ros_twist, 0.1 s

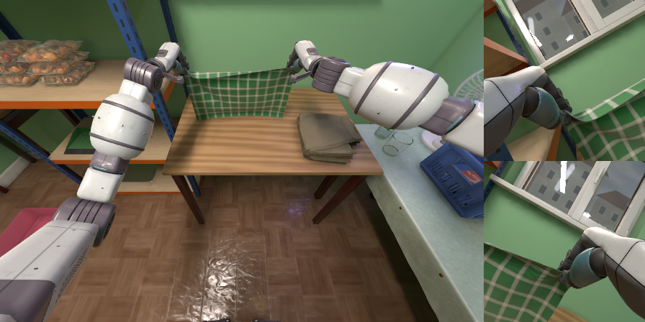R 963 -205 1070, 69 13 -71, 71 4 70, 0, tips 20 52 153, 30 63 155, 5 61 154. L 973 244 1061, 69 -12 -71, -71 4 -70, 0, tips 20 -49 153, 31 -63 155, 4 -58 153. Base. Head 0 52. Camera 211 0 1386, 62 0 -78, 0 -100 0

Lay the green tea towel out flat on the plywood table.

right_twist: {linear: {x: -0.069, y: 0.004, z: -0.034}, angular: {x: 0.00, y: 0.00, z: 0.00}}
right_gripper: {position: 0.000}
right_thumb: {thumb_x: 0.000, thumb_y: 0.000, thumb_z: 0.000}
right_index: {index_x: 0.000, index_y: 0.000, index_z: 0.000}
right_middle: {middle_x: 0.000, middle_y: 0.000, middle_z: 0.000}
left_twist: {linear: {x: -0.069, y: -0.001, z: -0.038}, angular: {x: 0.00, y: 0.00, z: 0.00}}
left_gripper: {position: 0.000}
left_thumb: {thumb_x: 0.000, thumb_y: 0.000, thumb_z: 0.000}
left_index: {index_x: 0.000, index_y: 0.000, index_z: 0.000}
left_middle: {middle_x: 0.000, middle_y: 0.000, middle_z: 0.000}
cmd_vel: {linear: {x: 0.000, y: 0.000}, angular: {z: 0.00}}
head: {pan: 0.00, tilt: 0.00}
